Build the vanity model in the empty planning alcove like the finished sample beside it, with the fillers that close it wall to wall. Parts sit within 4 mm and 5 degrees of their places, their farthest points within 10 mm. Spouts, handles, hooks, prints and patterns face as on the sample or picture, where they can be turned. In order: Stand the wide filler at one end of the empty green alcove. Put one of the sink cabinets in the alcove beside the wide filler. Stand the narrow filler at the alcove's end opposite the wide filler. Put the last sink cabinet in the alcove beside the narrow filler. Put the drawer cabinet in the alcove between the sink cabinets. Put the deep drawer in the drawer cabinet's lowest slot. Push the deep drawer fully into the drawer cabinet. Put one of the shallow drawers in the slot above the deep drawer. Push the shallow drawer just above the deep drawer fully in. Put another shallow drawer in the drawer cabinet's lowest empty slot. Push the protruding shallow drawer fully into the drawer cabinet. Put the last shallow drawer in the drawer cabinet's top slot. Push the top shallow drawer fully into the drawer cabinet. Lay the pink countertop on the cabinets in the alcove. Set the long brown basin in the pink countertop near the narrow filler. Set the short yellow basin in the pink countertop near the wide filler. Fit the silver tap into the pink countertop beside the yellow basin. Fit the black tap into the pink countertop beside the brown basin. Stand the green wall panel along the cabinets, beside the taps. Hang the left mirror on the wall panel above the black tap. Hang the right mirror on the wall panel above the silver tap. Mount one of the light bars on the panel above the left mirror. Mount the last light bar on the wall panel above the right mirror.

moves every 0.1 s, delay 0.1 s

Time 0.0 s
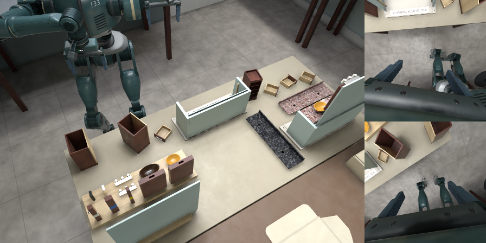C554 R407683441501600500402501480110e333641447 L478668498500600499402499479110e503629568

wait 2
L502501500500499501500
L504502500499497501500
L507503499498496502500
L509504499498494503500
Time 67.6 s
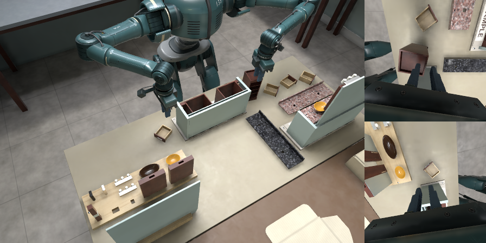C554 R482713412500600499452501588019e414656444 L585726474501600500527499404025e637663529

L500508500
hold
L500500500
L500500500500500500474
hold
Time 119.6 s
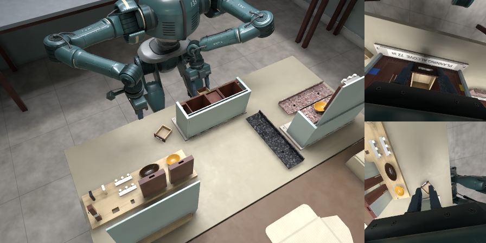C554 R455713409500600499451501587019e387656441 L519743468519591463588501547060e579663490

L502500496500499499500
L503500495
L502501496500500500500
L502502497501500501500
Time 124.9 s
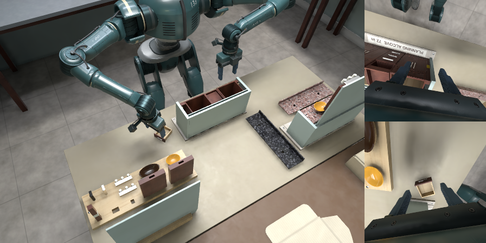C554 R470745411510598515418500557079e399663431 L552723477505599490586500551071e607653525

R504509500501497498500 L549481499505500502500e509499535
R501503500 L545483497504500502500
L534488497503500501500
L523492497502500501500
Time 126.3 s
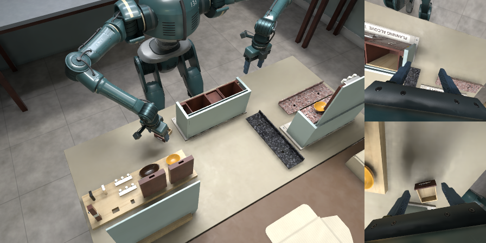C554 R472754412512598518415501553080e404667429 L577714476501600499586499552071e612653544

R500516502
R500509501
hold
hold
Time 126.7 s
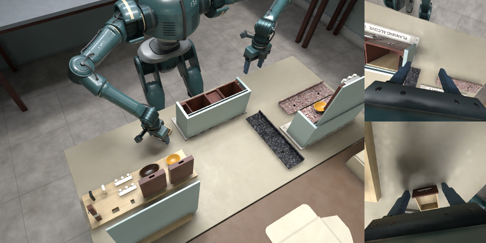C554 R472761413512598518415501553080e406670428 L577714476501600499586499552071e612653544

R500500500500500500475
hold
hold
hold
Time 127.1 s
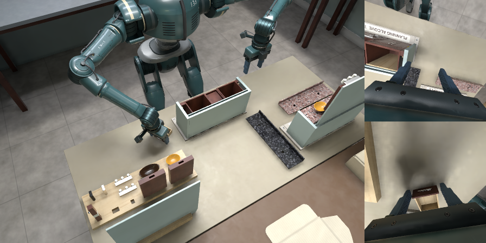C554 R472761413512598518415501553069e406670428 L577714476501600499586499552071e612653544

hold
hold
R500499499500500500493
R500492499500500500504
R500485500
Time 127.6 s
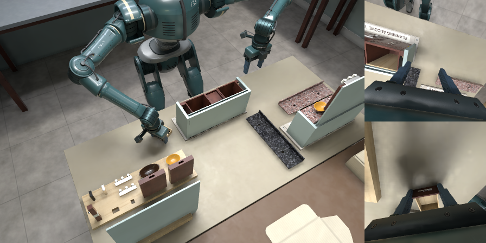C554 R472761413512598518415501553060e406670428 L577714476501600499586499552071e612653544

R500483500
R500485500
R501491500
R500496500
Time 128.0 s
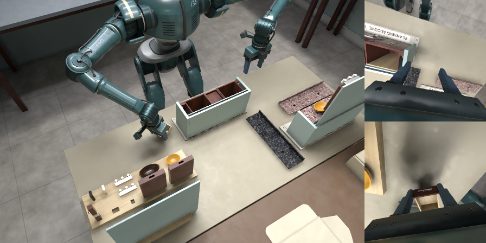C554 R472754413512598517415501553060e404668429 L577714476501600499586499552071e612653544

R500499500
hold
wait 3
R501500500
hold
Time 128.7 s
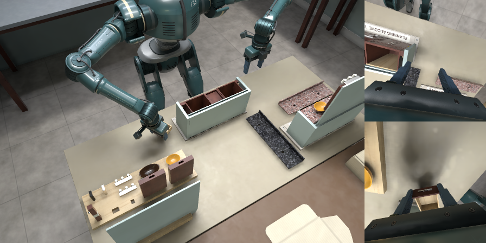C554 R472754413512598518415501553060e403668429 L577714476501600499586499552071e612653544

hold
hold
R500491500500506500500
R501479500500513499500
R502463500501522499500
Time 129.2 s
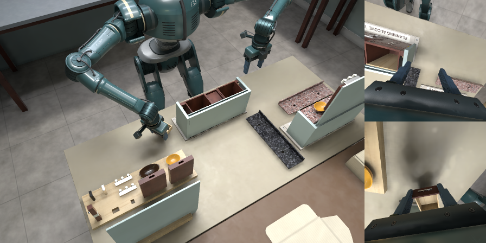C554 R473752413512598517417501556060e403667429 L577714476501600499586499552071e612653544

R501451500501530499500e482481512
R502444499501534498500
R504443501501536497500
R507448506501537498500
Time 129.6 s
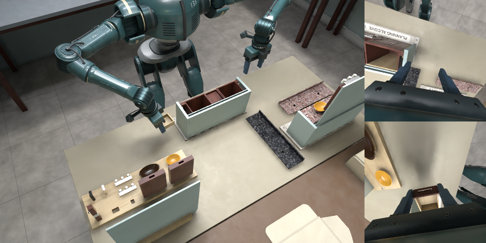C554 R473733413521597511446502584060e395660434 L577714476501600499586499552071e612653544

R512456512501538498500
R518467521501539497500
R523477529500539497500
R527487534500536498500e517480492
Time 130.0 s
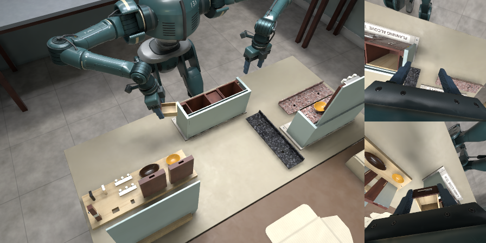C554 R478713418528596498500502600060e391656438 L577714476501600499586499552071e612653544

R529495537500534498500e529476487
R530499539500533498500e539474484
R529500540499532497500
R530502541499531497500
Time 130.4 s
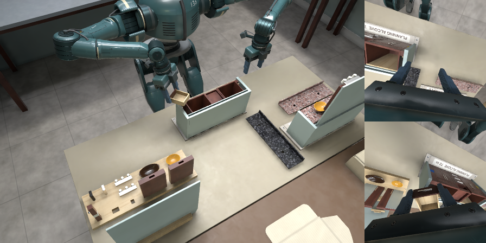C554 R490710434526595484549502587060e403646433 L577714476501600499586499552071e612653544

R532507543500530498500
R532514544500527498500
R531521543500521498500e584491501
R529528541500513498500
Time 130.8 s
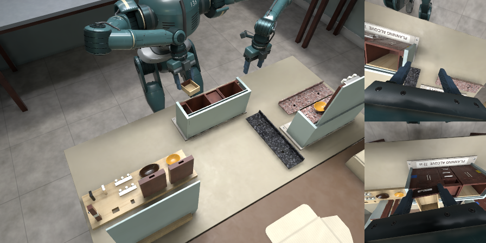C554 R504713453519594472581501559060e434637428 L577714476501600499586499552071e612653544

R528534539500506499500
R525535531500502499500
R521531519499501499500
R516524506497500498500
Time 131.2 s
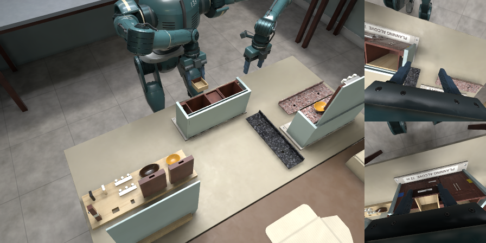C554 R516727469517594470588500548060e466642432 L577714476501600499586499552071e612653544

R511516495496500497500e515506506
R507509491496500497500e506501503
R504504494e501503499
R501502498e500502499
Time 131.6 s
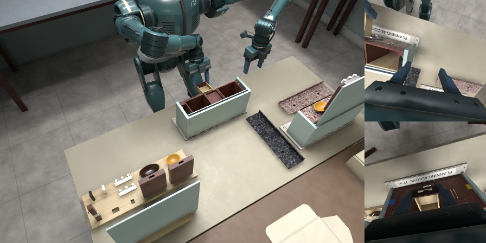C554 R521734469520591465588499548060e474646435 L577714476501600499586499552071e612653544

R500500499
hold
hold
hold
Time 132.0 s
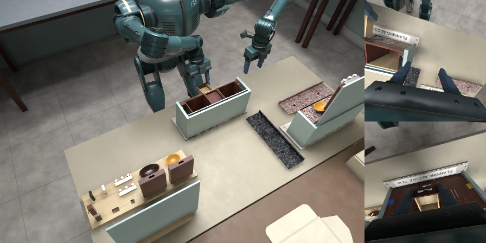C554 R521735468520591464588499548060e474646435 L577714476501600499586499552071e612653544

R500500499500499500500
R501499497
R502499496500498501500
R503500496
R502501496
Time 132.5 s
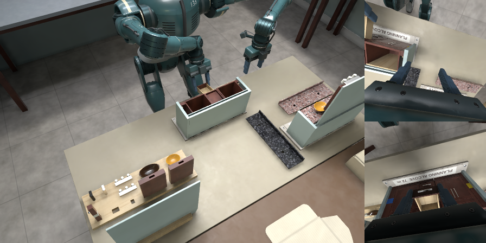C554 R522735467520591465587500550060e473646434 L577714476501600499586499552071e612653544

R501502497501500500500
R501502498503500501500
R501500499504500502500
R501498499506500503500
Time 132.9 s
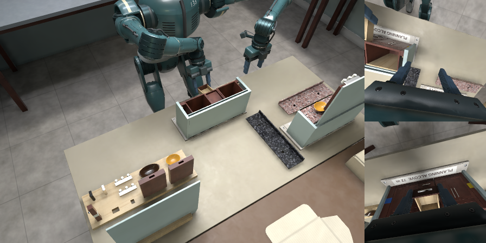C554 R522735466520592466587500550060e472646433 L577714476501600499586499552071e612653544

R500497499507500504500
R500496499507500504500
R500496499506500504500
R501496499506500503500
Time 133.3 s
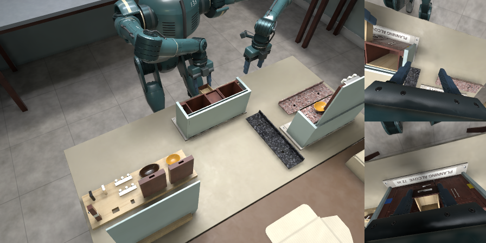C554 R522734466515596475587500550060e468647431 L577714476501600499586499552071e612653544

R501497499505500502500
R501497498503501501500
R502498497501500501500
R502499497
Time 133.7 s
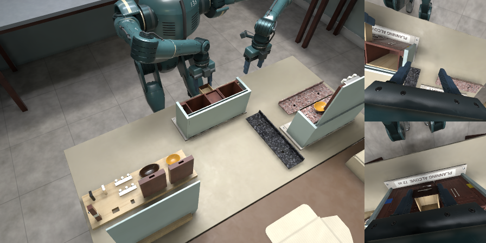C554 R523732465511598482587499550060e466647430 L577714476501600499586499552071e612653544

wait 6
R500499499
hold
hold
R500499500
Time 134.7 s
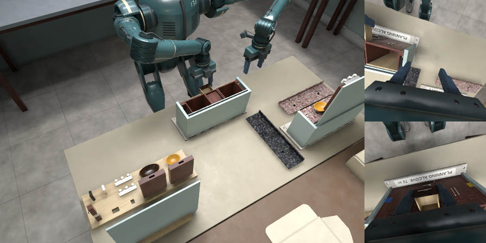C554 R523732464511598482587499550060e465647430 L577714476501600499586499552071e612653544

R500499499
R503499493
R508499486
R510499482
R509499483499501499500e498497500
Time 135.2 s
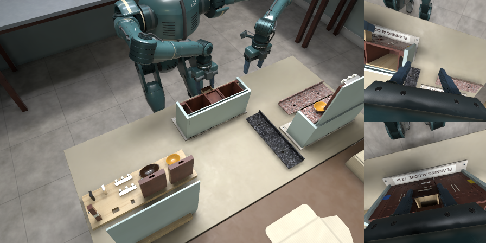C554 R526732460511598483587500550060e465648429 L577714476501600499586499552071e612653544

R506499489e500497501
R502499496499500500511
hold
hold
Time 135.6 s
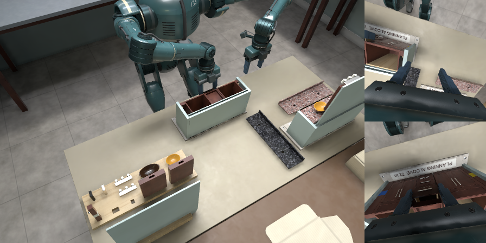C554 R528732456511598482587500549068e464648429 L577714476501600499586499552071e612653544

hold
hold
R497500506
R493500512500501500500
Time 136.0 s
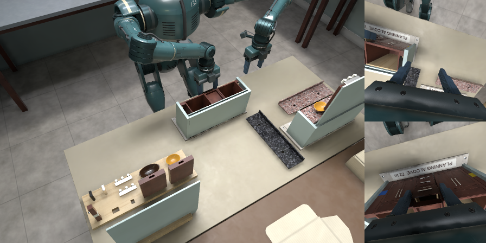C554 R527732457511598482587500549071e464647429 L577714476501600499586499552071e612653544

R491500510500502499500
R491500504500503500500
R492500497500503500500
R495501492500502500500
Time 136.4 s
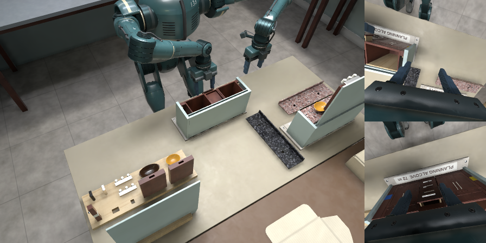C554 R524732460511598481588499547071e464647429 L577714476501600499586499552071e612653544

R500501489
R504500488
R505500490
R504500493
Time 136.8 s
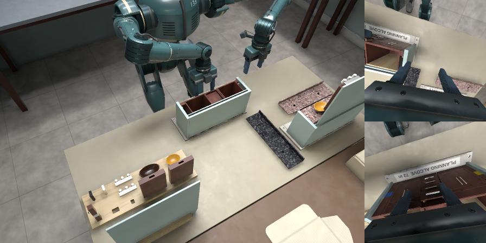C554 R524732455511598481589499546071e461647428 L577714476501600499586499552071e612653544

R503500496
hold
hold
R496495507 L504502500500494499500
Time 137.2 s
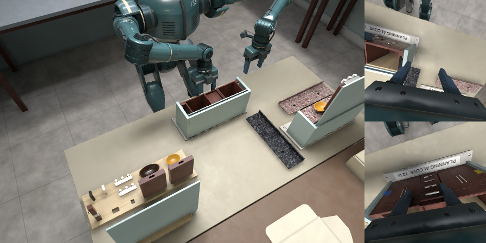C554 R525732454510598482589499546071e461648428 L577714476501600499586499552071e612653544

R488489515500501500500 L508504500500486499460
R472485513502500501500 L514506501500476499460
R457483504503500502500e461486495 L519508502500468499460
R446482495505500503500e443487495 L521509502500463498467
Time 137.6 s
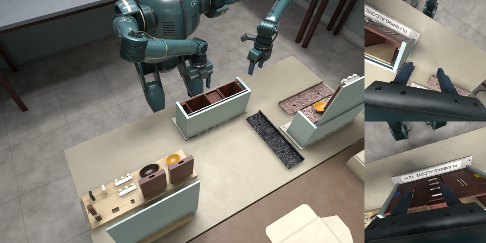C554 R516727458510598483589499546071e457645428 L582716476503600499569499572057e613654545

R442482489506500503500e430493497 L523509502500461497500e501501507
R440483486506500503500e422499502 L523509502500461498500e501501506
R439483486506500504500e420504510 L523509502499460498500e501502506
R440484487506500504500e421510518 L523510503500460498500
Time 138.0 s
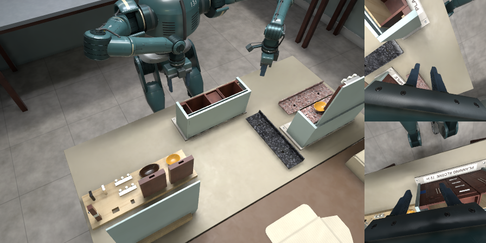C554 R491719453506599491589499546071e428641427 L592720477506600501518498598028e613655549

R444484488506500504500e427515523 L524510503500460498500
R456488490505500503500e445515522 L523510503500460497500
R470492493503500502500 L523510503501460498500
R485496496 L523510502501460498500
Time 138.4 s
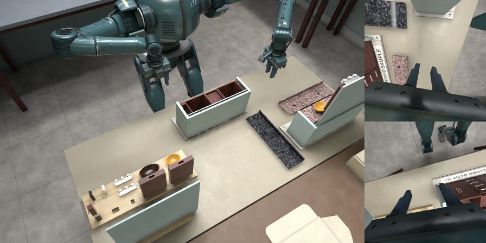C554 R470713449502600499589499545071e398647435 L602724479508600504459499591028e613656550

L523510503501460498500
L522510503501460499500
L522509503501460499500
L522509503502460499500e500502497
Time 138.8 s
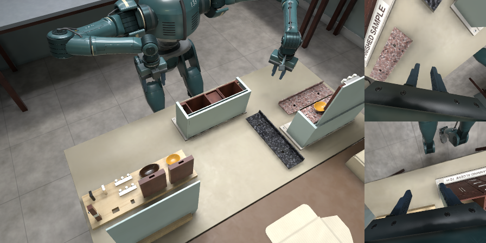C554 R468713448501600499589499546071e393649437 L612728480506599510414500551028e614659550

L522509502502461499500e500502495
L521510502502461499500e500503494
L521510503502460500500e500504495
L521510502501460500500e500504496
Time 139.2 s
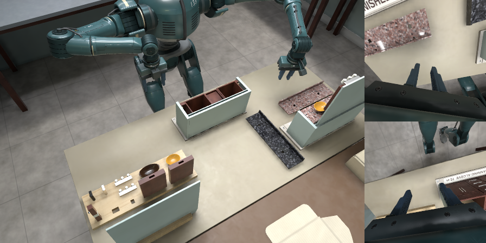C554 R468713448501600499589499545071e394649437 L621733481500599514400501494028e614660548

L521510502501460500500e500504497
L521510502501460500500
L522510501501461501500
L522509501501461501500
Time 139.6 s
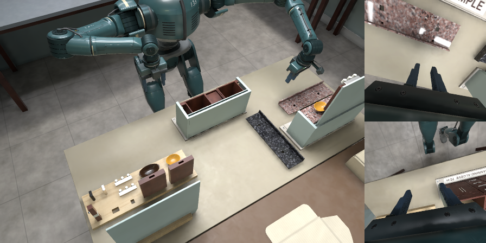C554 R468713448501600499589499545071e394649437 L630737482492599512421501438028e614662547

L521509501501460501500
L521510501501460501500
L522510500501460501500e499506495
L523510500500460501500e499503496
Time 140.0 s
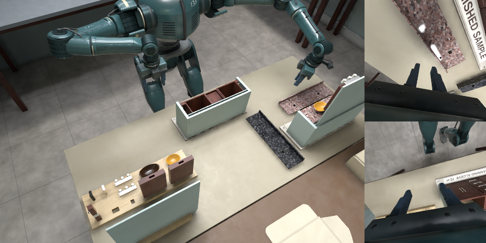C554 R468713448501600499589499545071e394649437 L640742483484599506470501405028e614666545

L523509500500461501500
L521509501500463502500
L519509500500466502500
L515506500500474501500
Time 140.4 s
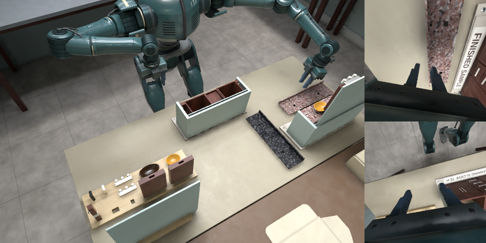C554 R468713448501600499589499545071e394649437 L649746483481598496527501404028e614669542

L510504500500484500500
L505502500500492500500
L502500500500497500500
hold
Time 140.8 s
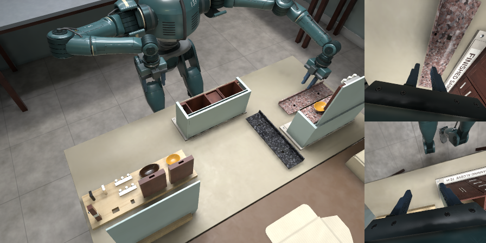C554 R468713448501600499589499545071e394649437 L652747483482598492547501412028e613671541

hold
hold
L499508501
L499516501500499499500
L499521500
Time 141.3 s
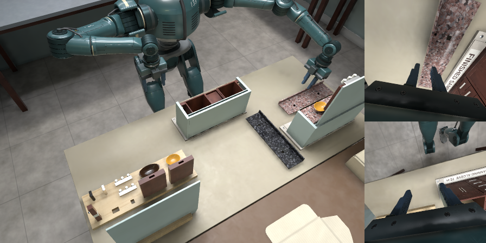C554 R468713448501600499589499545071e394649437 L652748483482598492547501412028e613671542

L498521499
L498520499
L498517499
L500509500
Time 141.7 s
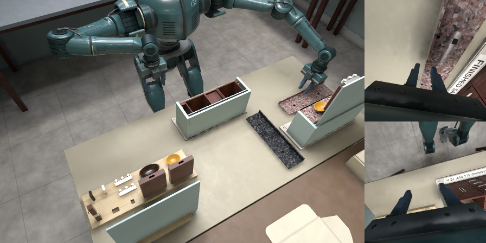C554 R468713448501600499589499545071e394649437 L651757483483598492548501412028e613676540

L500503500
hold
L500500500500500500471
hold
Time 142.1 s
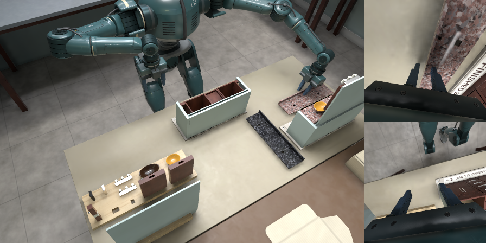C554 R468713448501600499589499545071e394649437 L651760483483598491548501412028e613677539

hold
hold
hold
hold
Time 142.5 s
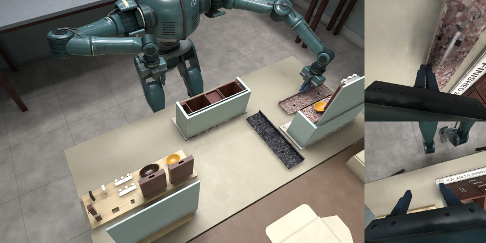C554 R468713448501600499589499545071e394649437 L651760483483598492548501412004e613677539

L500499500
L499492500
L499485499e503489502
L500482499
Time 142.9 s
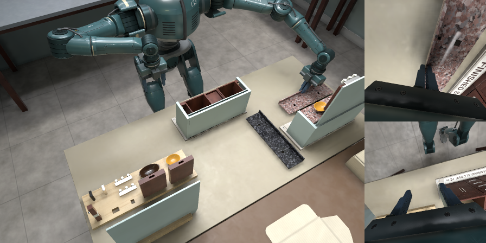C554 R468713448501600499589499545071e394649437 L651758483483598492548501412004e613676540

L500483500
L500489500
hold
L500498500
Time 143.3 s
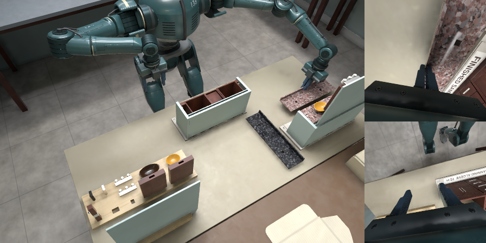C554 R468713448501600499589499545071e394649437 L651753483483598492548501412004e613672541

hold
L500499500
hold
R499499500 L499498500499501500500
R493494496 L493491499499507500500
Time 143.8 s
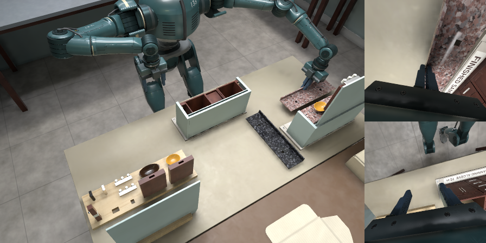C554 R468713448501600499589499545071e394649437 L651752483483598492548501412004e613672541

R486488492 L486481499500514500500
R478480487501500501500 L475469497500523500500
R473475484 L467459496500531500500
R476478486 L462453497500535500500e500475512
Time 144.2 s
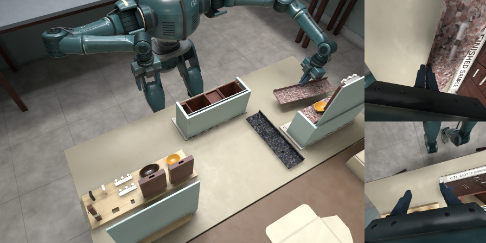C554 R461706443501600500589500545071e387651442 L644743482481598497523501403004e614668545

R483485491 L461451497500537501500
R491492495 L460452496500538501500
L458455494500539500500
L454461491500540500500
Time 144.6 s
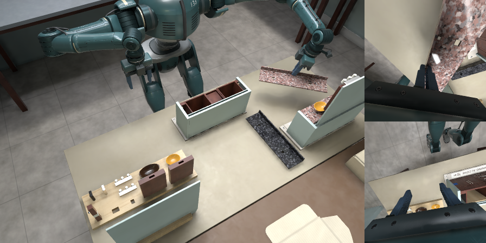C554 R455700440500600500589500545071e380655447 L627722480483598508468502405004e614659549

L451469488500540501500e496485485
L448479484500539501500e494484479
L445488482500539501500
L444494481500538500500
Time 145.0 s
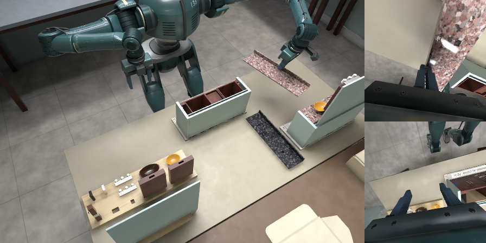C554 R455701440500600500589500545071e381655447 L606710474490598517420502440004e612652543

L443498479500537500500
L443499478500537501500e485492461
L444499478500537501500e482492460
L445499476500537501500e478494458
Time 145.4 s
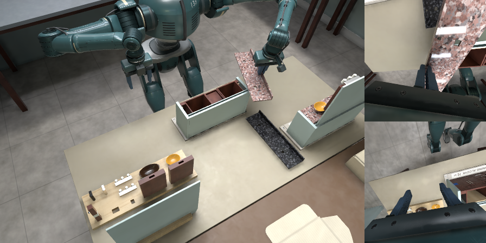C554 R455701440500600500589500545071e381655447 L581710465501598521400502493004e607649528

L446500475500537501500e474496456
L447499472500537500500e469497456
L447498470499537500500e465498457
L448499467499537500500e461500459
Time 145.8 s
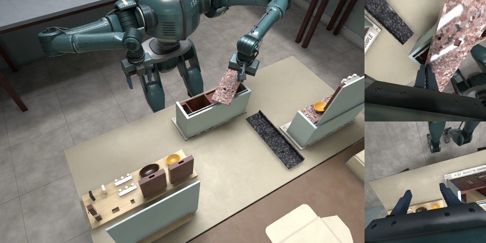C554 R455701440500600500589500545071e381655447 L557710453512598518412502548004e596647509

L452500466500536501500e459502463
L460504470500530501500e464504471
L471508477500522500500
L485512486499512500500
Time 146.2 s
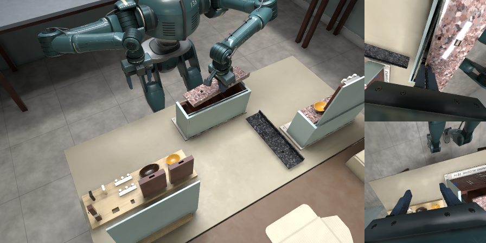C554 R455701440500600500589500545071e381655447 L537711440518598511445501584004e579648493

L495515493500505500500
L500510497
L501504500
L501500500
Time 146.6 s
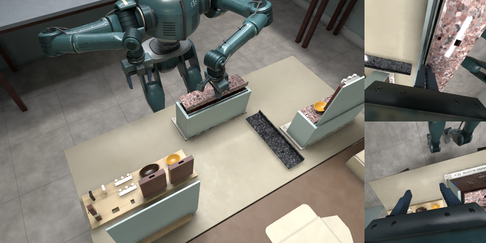C554 R455701440500600500589500545071e381655447 L535716437519598509452501588004e575651489

hold
L500499500
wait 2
L499501500500500501500
L498504499500500502500
L497505498500500502500
